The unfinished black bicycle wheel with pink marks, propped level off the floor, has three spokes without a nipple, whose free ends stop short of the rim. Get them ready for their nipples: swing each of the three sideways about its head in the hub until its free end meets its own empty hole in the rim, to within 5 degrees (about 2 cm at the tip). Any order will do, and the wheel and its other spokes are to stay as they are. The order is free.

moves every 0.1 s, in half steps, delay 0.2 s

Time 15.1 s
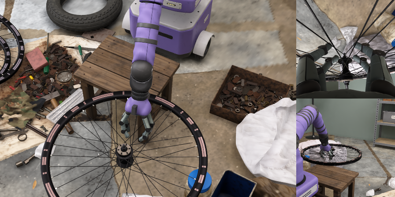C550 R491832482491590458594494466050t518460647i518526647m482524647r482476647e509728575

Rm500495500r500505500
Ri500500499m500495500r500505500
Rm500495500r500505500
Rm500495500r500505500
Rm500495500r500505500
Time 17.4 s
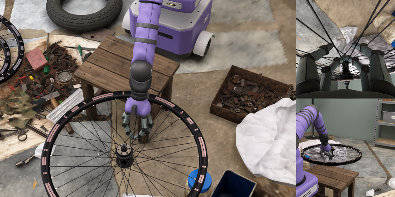C550 R490833482491590458594494467040t518465646i518521646m482506646r482495646e508728575

R498498504500498500500t500512498i500484495m500481491r500519491
R498498504t500513497i500484494m500479490r500521489
R496498502500498500500
Rt500514497i500486495m500476489r500523489
R498496502r500524488
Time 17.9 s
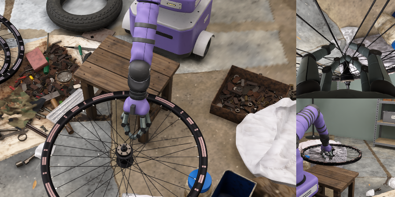C550 R489833482492590458595494469027t518471646i518513644m482506647r482496647e507728576

R498496504500498500500t500512497i500488496m500475488
R496496502t500512497i500488496m500474487r500525487
R496496502502498500500i500488496
R496498504t500506498i500494498m500480490r500520490
R496498504500498500500t500502499i500499500m500485493r500515493
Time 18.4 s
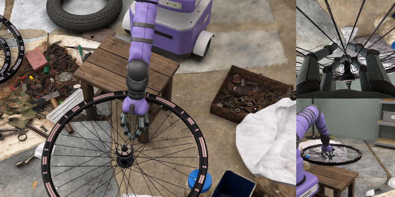C550 R489833483493590458595494470018t518476645i518509644m482505648r482495648e505727576

hold
Rt500503499i500496498m500483492r500517492
R498498502t500501500i500497499m500485493r500515493
Ri500496499
Rt500502500
hold
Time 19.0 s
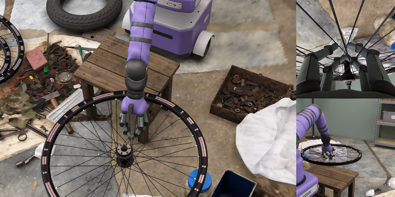C550 R488833483493590458596494471020t518475646i518511645m482505648r482495648e504727576

hold
R506492497t500501500i500498500m500492497r500508497
R511482493t500500499i500501500m500499500r500501500
R515472489498500500500t500499500m500501500r500499500
R515466489496504502500t500498500i500503500m500501499r500499499
R513456491494514503500t500492501i500511501m500510498r500491498
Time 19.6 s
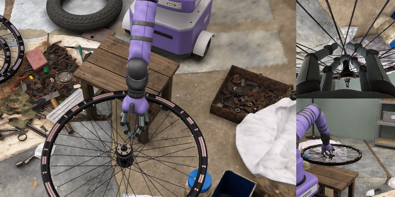C550 R490829482493590457596494471020t518475645i518511645m482507649r482493649e506725576

R515446487492522503500t500487501i500516502m500520498r500481497
R521452486494528503500t500483500i500520501m500529497r500473495
R526470484496530504500t500482500i500520501m500526499r500474498
R530476481496532504500t500487500i500516500m500518500r500483500
R530480481494532503500t500494500i500510500
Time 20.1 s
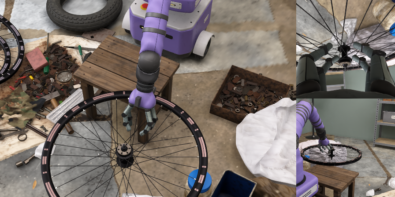C550 R495818478481587455588494452061t518456646i518532647m482534647r482465646e520720577

R530486481494530503500t501500500
R530490481496530504500t500503500
R530498481496532504500t500504500
R528502481494530503500t500504500
R524504484494526503500t500504500
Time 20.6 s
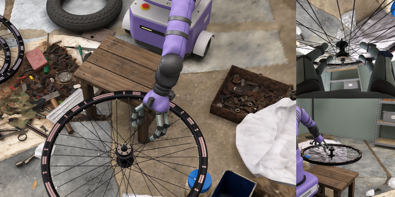C550 R503814473465584459569494428074t518452646i518542647m482542647r482458647e536731575

R519506488496520504500t500504500
R511504493498510502500
hold
hold
R500500500
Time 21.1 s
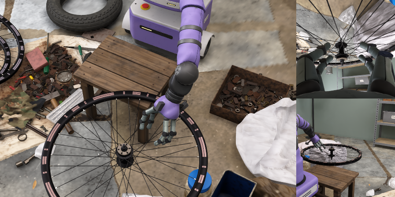C550 R507815470458582462558493419069t518457646i518542647m482542647r482458647e538741574

R500502500
R500518498
R498536498500502500500
R498552500
R498554500
R498546502
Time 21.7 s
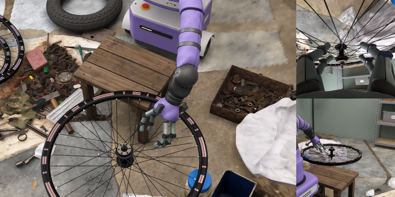C550 R506821470457582463557493418069t518457646i518542647m482542647r482458647e537747573

R498532502
R498522500
R498514500
R500506500
R500502500
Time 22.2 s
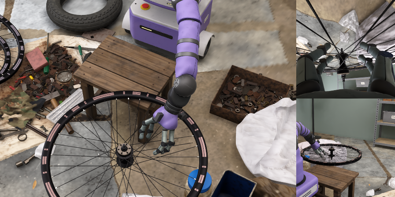C550 R506832470457582463557493418069t518457646i518542647m482542647r482458647e535755573

hold
hold
Rt500503500i500497500m500497500r500503500
Rt500505500i500495500m500495500r500505500
Rt500505500i500495500r500505500
Rt500501500i500495500m500495500r500505500
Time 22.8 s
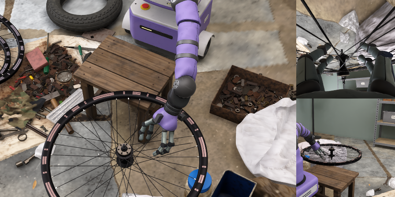C550 R506832470457582463557493418064t518460647i518540647m482540647r482460647e535755573

Rt500499500i500495500m500495500r500505500
Ri500495500m500495500r500505500
Ri500495500m500495500r500505500
Ri500495500m500494500r500505500
Ri500495500m500494500r500505500
